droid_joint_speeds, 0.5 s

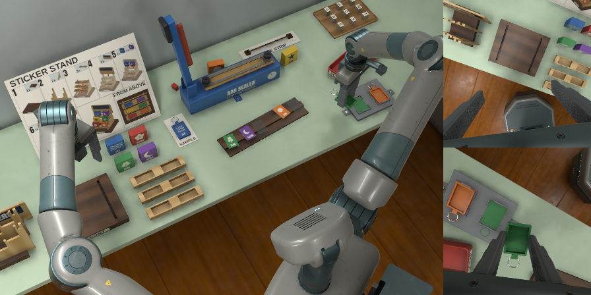R joints 10 121 -53 97 -56 51 165, 302 -753 83, 0 1 -100, 14 99 1, 43. L joints 111 8 -91 57 -73 103 -130, 707 33 316, 0 0 -100, 0 -100 0, 128. Torso joints 626. Base. Camera -68 513 1692, 31 -46 -83, -83 -55 -1

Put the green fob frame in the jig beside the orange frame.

[-0.39, -0.01, -0.12, -0.24, 0.52, -0.26, -0.01, 0.69, 0.00, 0.00, 0.00, 0.00, 0.00, 0.00, 0.00, 0.00, 0.001, 0.000, 0.000, 0.000]
